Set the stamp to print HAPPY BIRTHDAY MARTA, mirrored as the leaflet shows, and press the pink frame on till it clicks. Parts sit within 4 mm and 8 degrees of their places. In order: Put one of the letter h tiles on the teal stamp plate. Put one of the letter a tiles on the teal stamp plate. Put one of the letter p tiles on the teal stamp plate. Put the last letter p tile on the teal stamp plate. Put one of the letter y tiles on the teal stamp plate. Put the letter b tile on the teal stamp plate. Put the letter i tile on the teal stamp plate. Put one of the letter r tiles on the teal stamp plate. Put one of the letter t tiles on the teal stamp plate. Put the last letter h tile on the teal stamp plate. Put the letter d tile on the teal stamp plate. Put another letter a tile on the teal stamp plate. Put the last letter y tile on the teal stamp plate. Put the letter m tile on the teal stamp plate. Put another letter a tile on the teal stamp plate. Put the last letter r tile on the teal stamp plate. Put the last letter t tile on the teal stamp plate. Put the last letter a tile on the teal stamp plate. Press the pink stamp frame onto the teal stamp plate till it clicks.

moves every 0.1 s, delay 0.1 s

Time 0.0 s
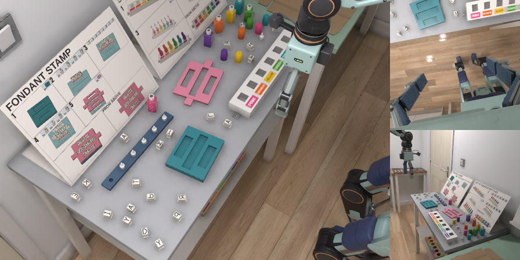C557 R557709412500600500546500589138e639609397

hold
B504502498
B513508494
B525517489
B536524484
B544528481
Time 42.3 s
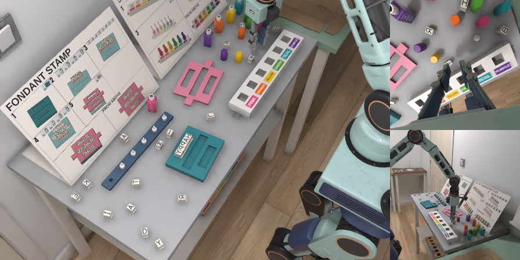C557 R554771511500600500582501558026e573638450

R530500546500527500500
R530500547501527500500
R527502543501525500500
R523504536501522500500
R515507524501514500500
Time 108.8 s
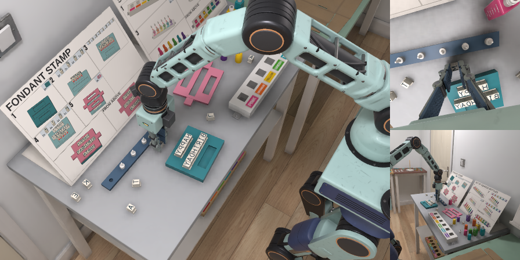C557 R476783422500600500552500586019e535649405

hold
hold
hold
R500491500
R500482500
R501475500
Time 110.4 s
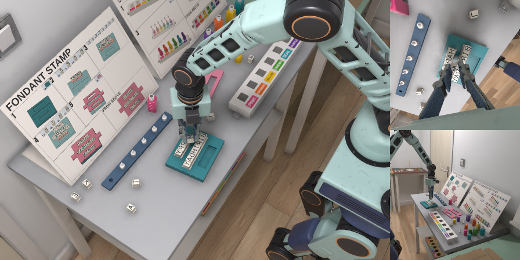C557 R500769419499600500600501507018e550631395

R531505495500536499500e508494486
R523509497500527499500e502499490
R514513498500517500500e496503496
R507515499500508500500e492506500
R502514500500503500500e491508503
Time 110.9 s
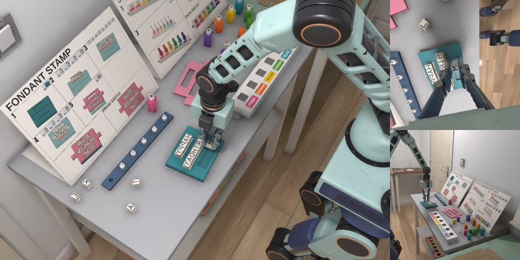C557 R512773417499600500590501457018e553628389

R500511500e493507503
R500506500e496504502
R500503500
R500501500
hold
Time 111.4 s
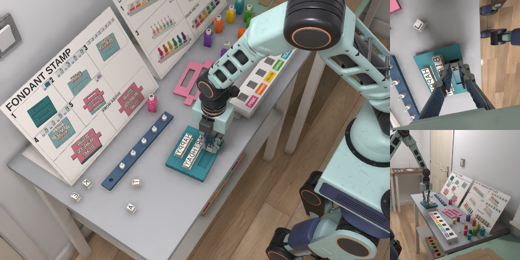C557 R513777417500600500589500455018e549631390

hold
R501500501
R502501502
R502502502
R501504501
R501506501
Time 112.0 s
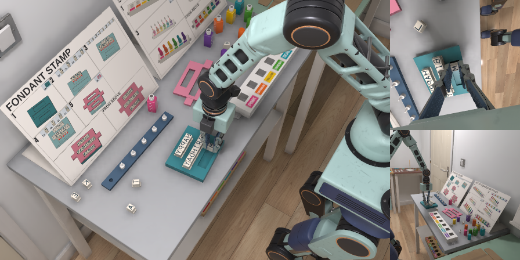C557 R513778418500600500590500456018e549631391

R501506502
hold
hold
R500502501500500500510
R500502501500500500508
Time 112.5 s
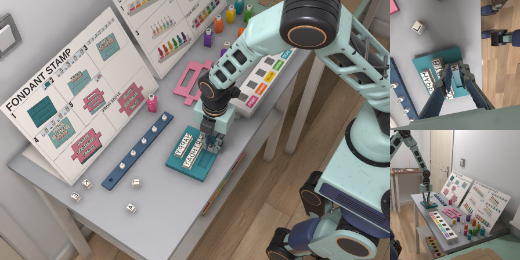C557 R514780418500600500590500456020e548632392

R500501500
hold
R500498500
R500490500
R499482499
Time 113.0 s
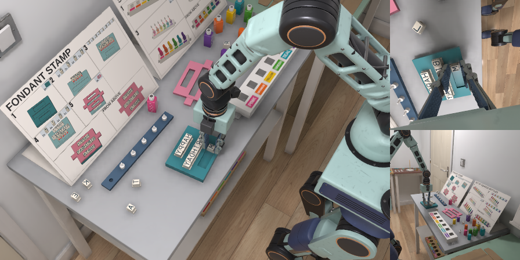C557 R514779418500600500590500456026e548632392

R491479492
R481483483
R470490474500501499500
R463496469500502499500
R460500466500502500500
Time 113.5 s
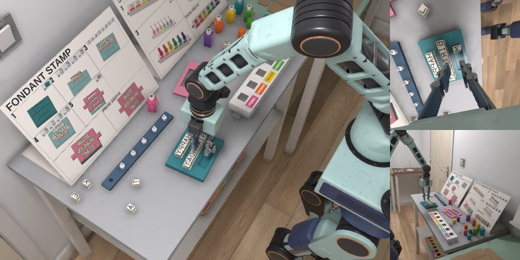C557 R504771410500600500589500455026e551630385

R461500466500502501500
R461500466
R461500467500502500500
R461500467
R461500467499502501500
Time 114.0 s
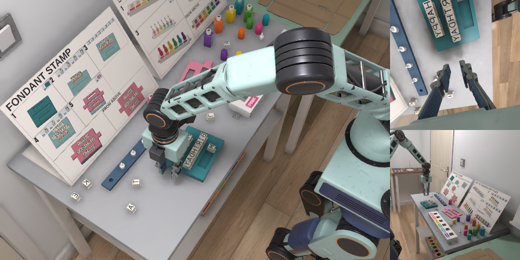C557 R482771392501600500587500451026e544640372

R461500466
R462500468500501501500
R465502470500501501500
R472505476500502501500
R482508485
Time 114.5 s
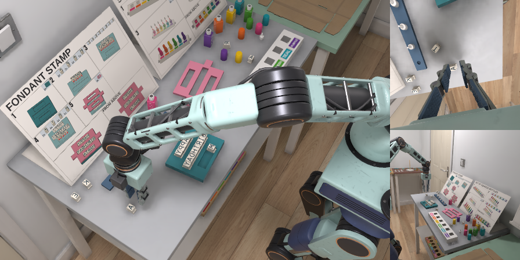C557 R461772375500600500586500449026e537654365

R490509492
R496506497
hold
hold
hold
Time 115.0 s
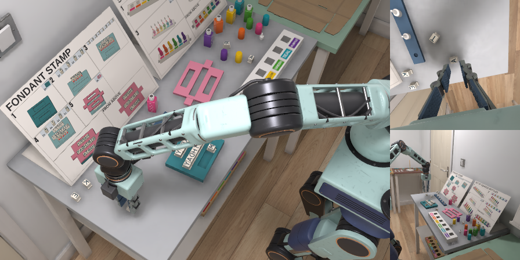C557 R458775371500600500585500448026e534660364

R500506501
R499513502
R499518501
R499517500
R501512500
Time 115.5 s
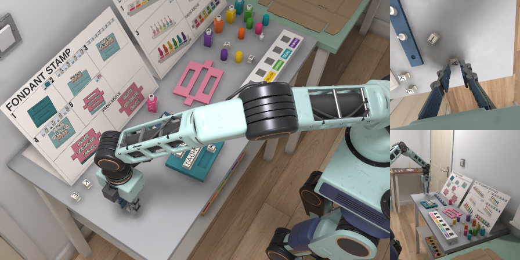C557 R457780372500600500585500448026e533663364

R500506500
R500502500
hold
R500500500499500500486
hold
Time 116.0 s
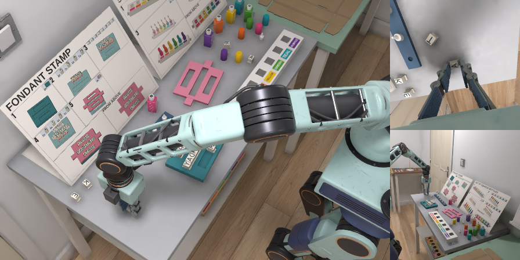C557 R458783372499600500585500448026e532664364

R500500500
hold
hold
hold
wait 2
R500493500
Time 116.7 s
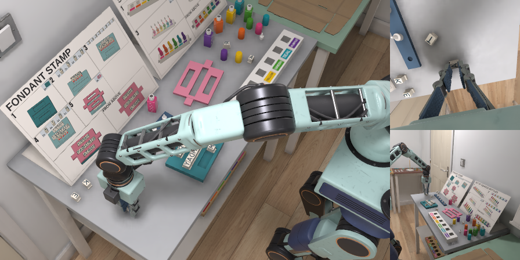C557 R458783372499600499585500448018e532664364

R501485500
R504474503
R510468508
R523474518500499499500e517470502
R536486528501498499500
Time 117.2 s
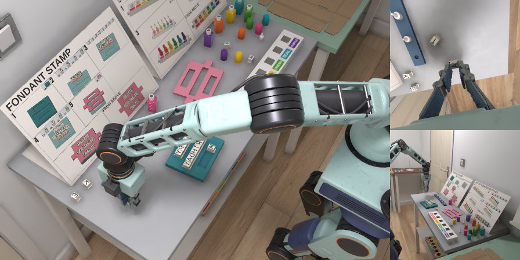C557 R459773373499600499585501448018e535656365

R542495533500498499500
R543498534500498499500
R543500535500498499500
R543500534501498499500
R544500534501498499500
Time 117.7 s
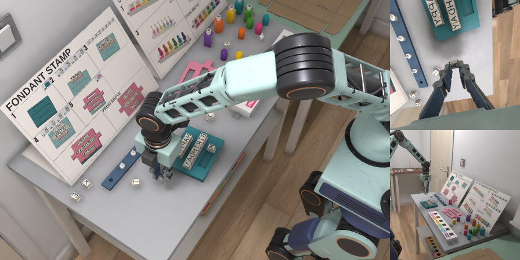C557 R482769390499600499587500451018e545639371

R544500534500498499500
R542501534500498499500
R539503531500498499500
R531508525
R522513517501499500500
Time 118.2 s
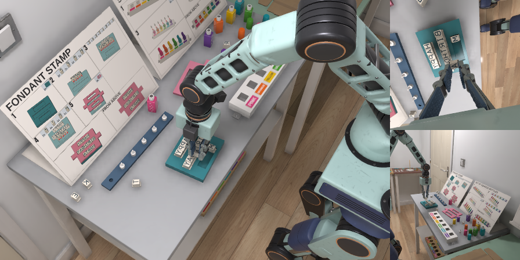C557 R505769408499600499589500455018e553629383

R510516508
R503515503
R500510500
R499505500500500500500
R500502500
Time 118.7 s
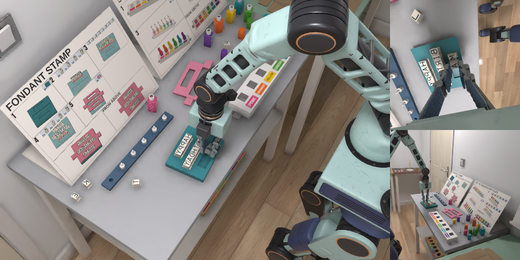C557 R511776413500600500590500456018e550631387

R500501500
hold
hold
R501501501
R501502502
R501504501
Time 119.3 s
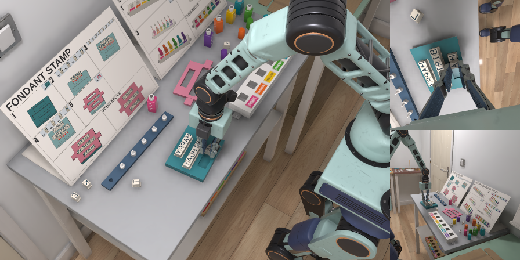C557 R511777413500600500590500456018e550631388

R500505500
R500505501
R500505501
R500504501
hold
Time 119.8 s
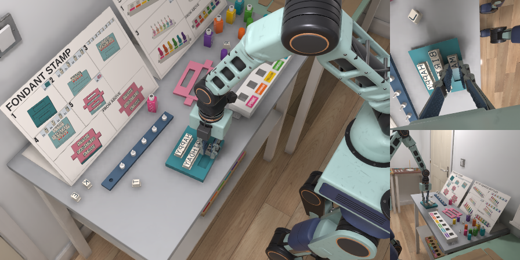C557 R511779414500600500590500456018e548633389

hold
R500502500500500500510
R500502500500500500508
hold
hold
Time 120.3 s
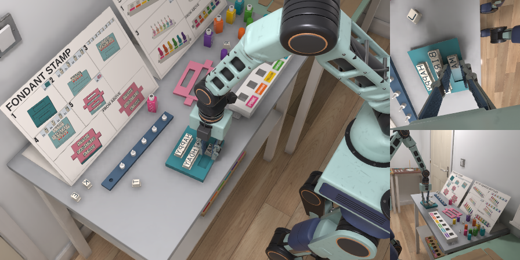C557 R511780414500600500590500456026e548633389

R500494500
R500485500
R501480507
R504481519500498500500
R505486533500496500500
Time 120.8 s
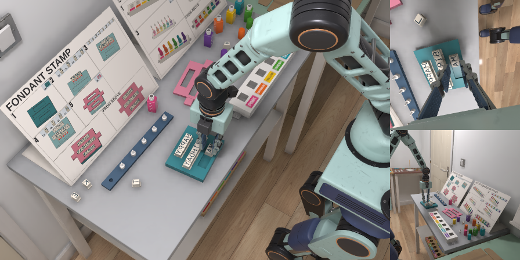C557 R512774416499600500590500456026e551630388

R507493543500494499500
R507498550500494500500
R508500551500494500500
R508500551501493500500
R508500551501493500500
